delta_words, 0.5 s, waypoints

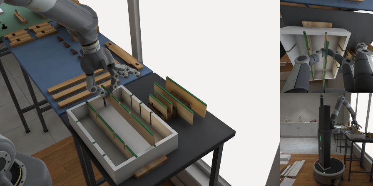R -161 682 873, 17 98 -5, 81 -12 58, 0, tips 0 -12 174, 30 104 173, 0 10 177, -30 126 155. Base. Camera 800, -4 62 78, 100 6 0

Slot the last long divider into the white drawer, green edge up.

R down 36 tipnear 1 tipright 1t500528484i500505496m500457471r500500500 B500500500
